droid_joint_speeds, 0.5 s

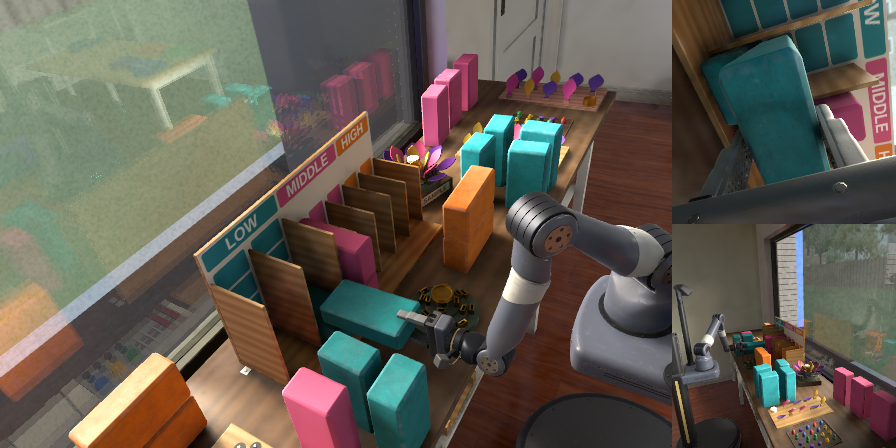R joints -53 60 101 56 -76 74, 510 307 150, 100 0 -6, 6 1 100, 54. Torso joints 576. Base. Camera 59 1001 1094, 53 -61 -60, -82 -56 -16

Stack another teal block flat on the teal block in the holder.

[0.24, 0.11, -0.30, -0.19, 0.19, -0.10, 0.53, 0.000, 0.000, 0.000, 0.000]
